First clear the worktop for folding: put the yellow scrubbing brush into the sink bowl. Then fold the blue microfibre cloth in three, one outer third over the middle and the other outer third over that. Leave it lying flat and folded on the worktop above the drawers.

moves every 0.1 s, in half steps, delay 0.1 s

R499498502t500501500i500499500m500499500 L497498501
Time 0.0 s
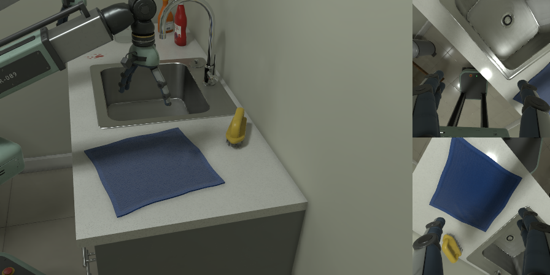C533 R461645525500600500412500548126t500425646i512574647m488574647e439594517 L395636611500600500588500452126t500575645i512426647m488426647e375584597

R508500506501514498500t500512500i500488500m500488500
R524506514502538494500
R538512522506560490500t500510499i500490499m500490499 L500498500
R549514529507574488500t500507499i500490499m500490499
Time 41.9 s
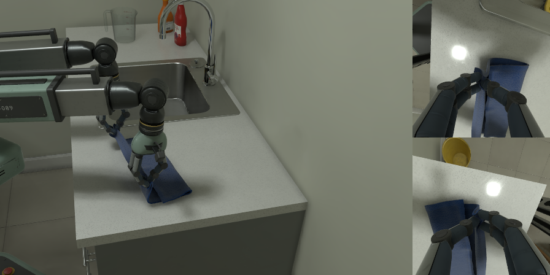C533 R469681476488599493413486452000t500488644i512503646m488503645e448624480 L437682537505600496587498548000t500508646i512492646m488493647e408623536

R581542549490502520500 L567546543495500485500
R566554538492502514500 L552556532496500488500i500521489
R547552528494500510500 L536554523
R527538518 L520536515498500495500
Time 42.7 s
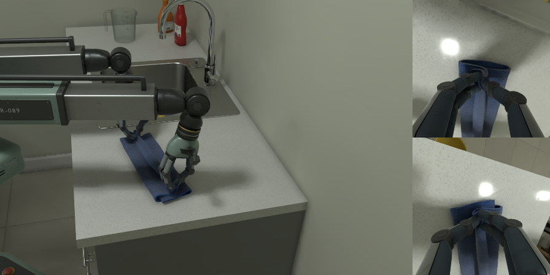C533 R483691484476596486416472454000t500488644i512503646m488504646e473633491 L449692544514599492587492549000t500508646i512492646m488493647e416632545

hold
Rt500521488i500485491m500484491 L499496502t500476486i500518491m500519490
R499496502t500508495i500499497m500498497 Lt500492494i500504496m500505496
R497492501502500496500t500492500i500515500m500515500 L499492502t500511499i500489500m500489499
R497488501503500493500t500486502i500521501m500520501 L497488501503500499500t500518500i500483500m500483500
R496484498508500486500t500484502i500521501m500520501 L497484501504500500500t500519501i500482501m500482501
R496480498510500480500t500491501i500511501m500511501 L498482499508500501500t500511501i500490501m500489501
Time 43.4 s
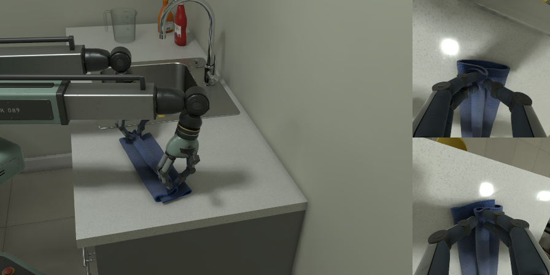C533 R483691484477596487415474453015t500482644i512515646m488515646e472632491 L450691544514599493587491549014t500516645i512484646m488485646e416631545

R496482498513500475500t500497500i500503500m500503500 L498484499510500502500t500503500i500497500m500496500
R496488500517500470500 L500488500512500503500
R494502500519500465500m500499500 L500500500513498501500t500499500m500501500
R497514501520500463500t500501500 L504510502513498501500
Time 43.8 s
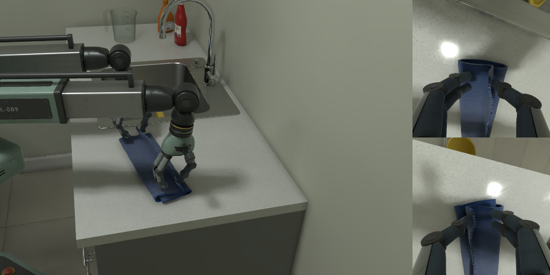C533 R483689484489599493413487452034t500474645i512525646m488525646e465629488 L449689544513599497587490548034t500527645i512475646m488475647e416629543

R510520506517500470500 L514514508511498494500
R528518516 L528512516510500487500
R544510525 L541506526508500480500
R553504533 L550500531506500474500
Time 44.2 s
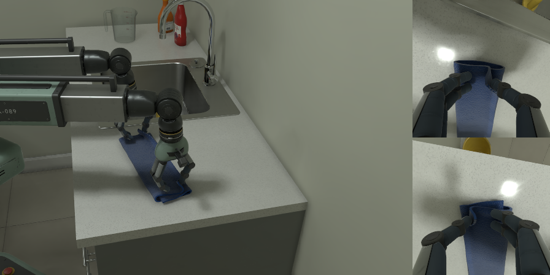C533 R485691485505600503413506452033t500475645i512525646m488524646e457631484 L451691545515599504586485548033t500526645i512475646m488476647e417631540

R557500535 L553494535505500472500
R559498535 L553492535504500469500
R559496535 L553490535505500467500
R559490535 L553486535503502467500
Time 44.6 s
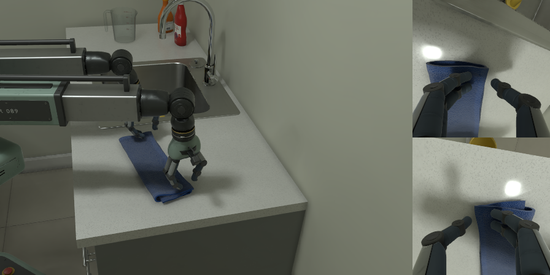C533 R494692490506600503413507452033t500475645i512525646m488524646e465631487 L460691550528596507583472547033t500526645i512475646m488476647e417632543

R555472534 L553474533503502467500
R552450530 L550458531504500469500
R549422529497500503500 L547430528504500469500
R543396527496500505500 L539406525503500471500
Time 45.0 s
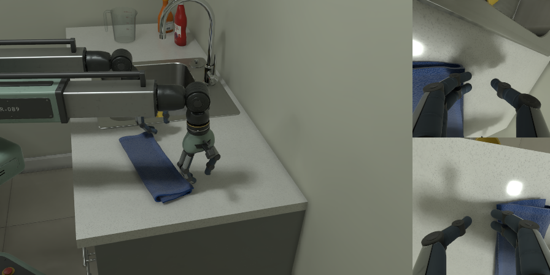C533 R503689495506600503413507452033t500475645i512525646m488524646e474629491 L469688555544589508578457546033t500526645i512475646m488476647e417633546

R538380524495500507500 L532388522504500476500
R529374519497500507500 L525384519503500477500
R522388514497500507500 L518394514503500482500
R515408511 L513414510502500486500
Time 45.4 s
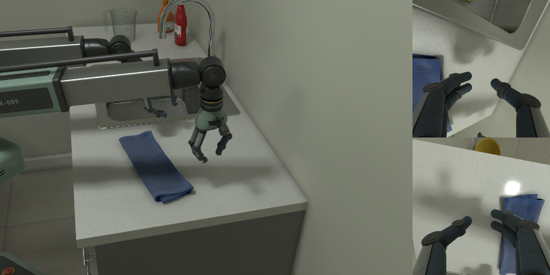C533 R509673498503600501413503452033t500475645i512525646m488524646e482615496 L475672558556582510571446545033t500526645i512475646m488476647e416624548

R510440508498500504500 L508444506
hold
hold
hold
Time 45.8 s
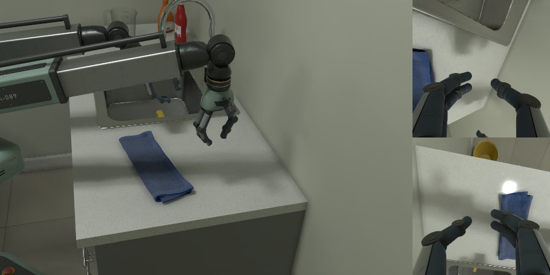C533 R511662499500600500412500452033t500475645i512525646m488524646e486605497 L477662559561578511567441545033t500526645i512475646m488476647e415617549

hold
hold
L497498501
hold
L496498500
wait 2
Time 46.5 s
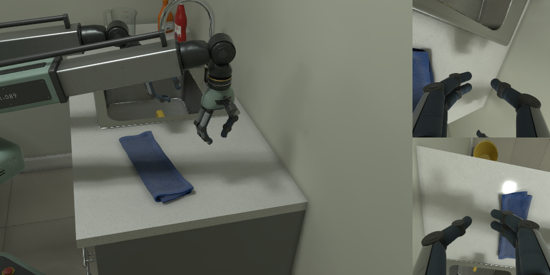C533 R511661500500600500412500452033t500475645i512525646m488524646e487605497 L477661559561578511567441545033t500526645i512475646m488476647e415616549

L498498499
hold
hold
hold
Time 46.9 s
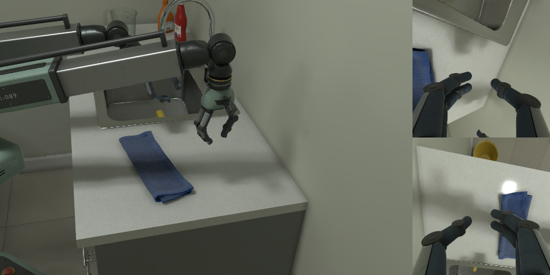C533 R511661500500600500412500452033t500475645i512525646m488524646e487605497 L477661559561578511567441545033t500526645i512475646m488476647e415616549

hold
hold
hold
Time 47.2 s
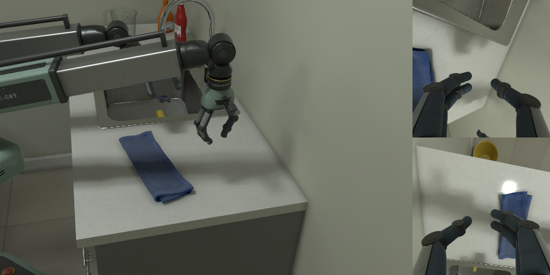C533 R511661500500600500412500452033t500475645i512525646m488524646e487605497 L477661559561578511567441545033t500526645i512475646m488476647e415616549

hold
hold
hold
hold
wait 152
done
